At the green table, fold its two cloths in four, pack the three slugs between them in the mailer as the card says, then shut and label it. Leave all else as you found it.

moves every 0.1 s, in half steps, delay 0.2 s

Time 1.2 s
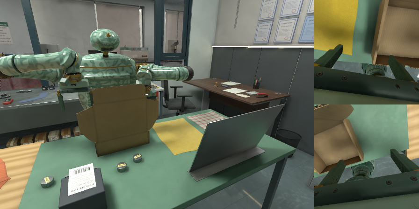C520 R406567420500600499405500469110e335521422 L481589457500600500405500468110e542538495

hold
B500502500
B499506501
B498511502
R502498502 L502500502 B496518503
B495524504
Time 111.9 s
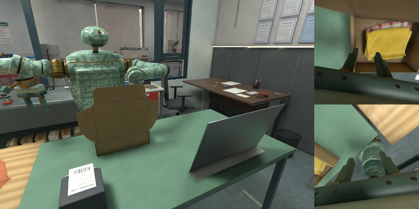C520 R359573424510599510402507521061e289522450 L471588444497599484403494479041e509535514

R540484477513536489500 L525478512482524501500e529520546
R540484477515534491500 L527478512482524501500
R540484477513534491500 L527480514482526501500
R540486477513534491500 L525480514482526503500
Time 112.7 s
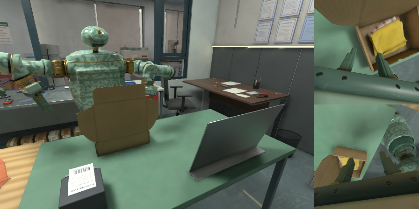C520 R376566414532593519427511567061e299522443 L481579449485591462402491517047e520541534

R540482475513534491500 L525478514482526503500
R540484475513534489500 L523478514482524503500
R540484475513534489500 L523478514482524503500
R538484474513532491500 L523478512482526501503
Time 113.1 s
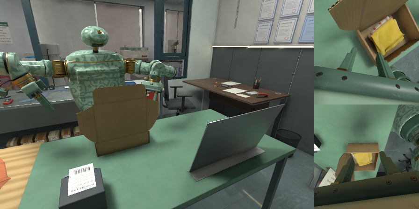C520 R384563409543588519447508584061e303523441 L487574452476585454407493536047e523543543

R538482474511528491500 L526476506484528501500
R540482475511524493500e529494488 L526476500486528503500
R538482472508516495500e533490488 L529476490490530503500
R540482475504508494500 L529474482492532501504
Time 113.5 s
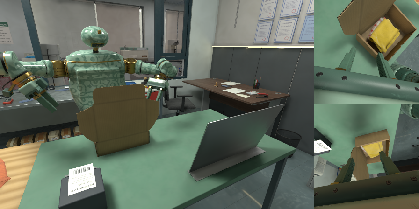C520 R392560403552584517466502594061e308523438 L492570453465579450416498554050e524544549

R538482474502502496500 L530472472494534502500
R538480474502496498500 L530472464496534500503
R538482474502490498500 L533472458496536500500
R538484474500486498500 L535474454498538500503
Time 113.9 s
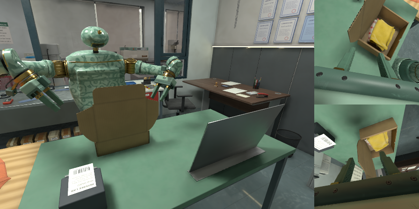C520 R400556397554582518468500595061e318521435 L499564448453577457432499573057e522544540

R538484476498486500500 L535474454500536498500
R536482478498486500500 L531474456500534498500
R523486488 L520482471500522498500
R508494495500496500500
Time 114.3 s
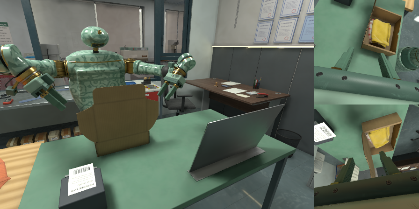C520 R408552392552582524459500591061e333519433 L506559438442576471454499589060e513537519

hold
hold
hold
hold
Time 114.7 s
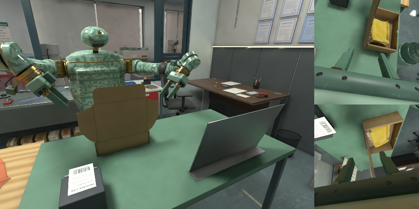C520 R410551391552582525457500590061e337519433 L507558437442576473457500590060e510535516

hold
R498500502
hold
R498500502
hold
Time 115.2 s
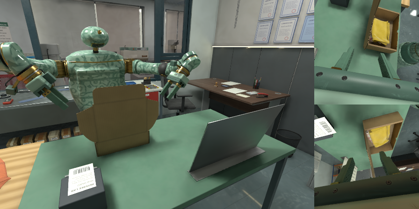C520 R409552391552582525457500590061e336519433 L507558437442577473457500590060e511535516

hold
R519528511500502500494 L479526491500502500495
R537556521500502500484 L459552481500502500485
R539564521 L453560479
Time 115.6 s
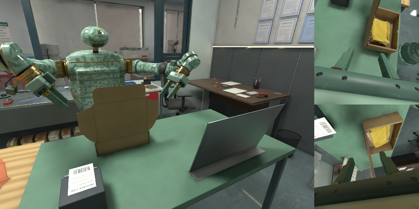C520 R411554392552582524458500591058e336520433 L506560436442577473457500591060e510536515

R533552516500500498489 L461548481498500500474
R529544518 L467540486
R525538516 L471536490
R515524509 L480524495
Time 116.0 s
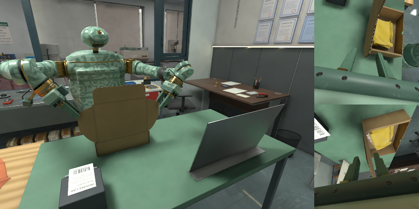C520 R418566396552582525458500591034e337526432 L497571432442577473458500591034e509543515

hold
hold
R500498502500500500466 L500496502500500500466
L500498500
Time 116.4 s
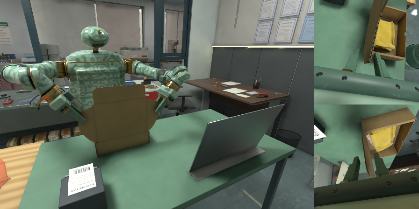C520 R420569397552582524458500591034e338528432 L495575431442577473458500591034e509546515

R500500500
hold
hold
hold
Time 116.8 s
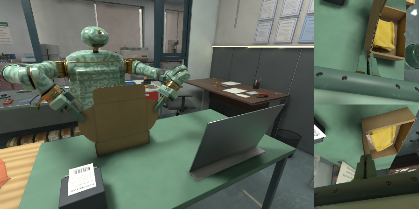C520 R420569397552582524458500591003e338528432 L495574431442577473458500591002e509545514

R497498508500516500500 L496500506500484500500
R495498514500532500500 L491500511500468500500e536512555
R495498520500538500500 L489500515500460500500
R495498520500538500500 L487500515500460502500
R497498518502538500500 L487500513500462502500
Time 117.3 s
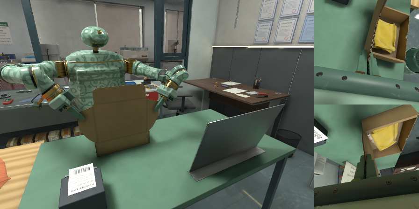C520 R420569398555582516472501596003e330528432 L494574432447577464445501584002e514547523

R499498520502538500500 L487500513500462502500
R501498520500540500500 L485500513500462502500
R501498522500540500500 L483500515500462502500
R503498522500538500500 L483500513500462502500
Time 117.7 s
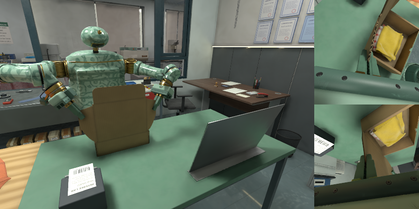C520 R419569401558581499500501600003e321528433 L492574435459576450423501564002e519549534

R503500520500538500500 L481502511500462502500
R505500520500538500500 L481502511498464500500
R507500520500538500500e508480501 L481502511498464500500
R507500520500536500500e516480499 L479502509498464502500
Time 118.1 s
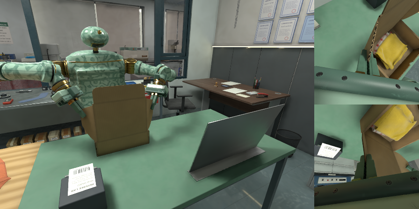C520 R419569405556580481529502596003e319525434 L489574437476575438408503539002e521548539

R509502523498536498500e520486497 L479504509498464502500
R509502523500534498500e526490496 L478504507498464502500
R511502521500530498510e530488496 L478504505498464502500
R512502523502522500507 L478504503498466504500
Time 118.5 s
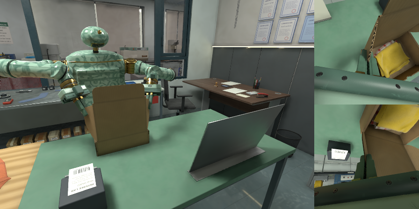C520 R420570409550579464555503584003e321522434 L485575439495573432401504511002e521548539

R516502525502512500515 L478506503496466504500
R516502525 L478508503496464502500
R516502527504494502521 L478508503496466502500
R516504531504484502500 L478510505494470502500
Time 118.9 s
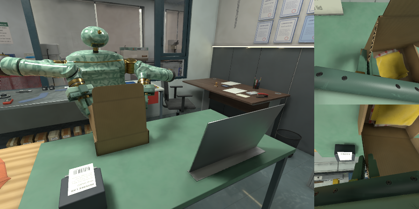C520 R423570414545578457567503574020e327520434 L481575440517569430402503479003e518548532

R514508535502474502511 L480512507490474501500
R509512539500466502500 L479516509486480499500
R503514538500462502505 L481518511482484497500
R495518538500460502500 L483522513478490495500
